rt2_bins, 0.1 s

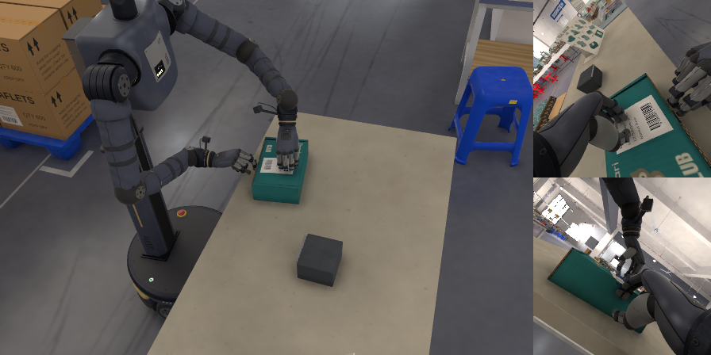R 381 -19 47, 75 3 -66, 66 3 75, 24, tips 14 27 125, 24 66 125, 6 66 125, -10 40 66, -22 39 60. L 503 -18 92, 1 0 -100, -13 99 0, 17, tips 14 -33 123, 21 -63 124, 4 -67 124, -13 -70 121, -28 -72 109. Base. Camera 799 -1213 1264, -20 68 -71, 97 22 -7

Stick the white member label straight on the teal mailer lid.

0 128 128 128 128 128 128 191 128 128 128 128 128 128 128 128 128 128 128 128 128 128 128 122 128 128 128 128 128 192 128 129 128 128 128 128 128 128 128 128 128 128 128 128 128 128 128 128
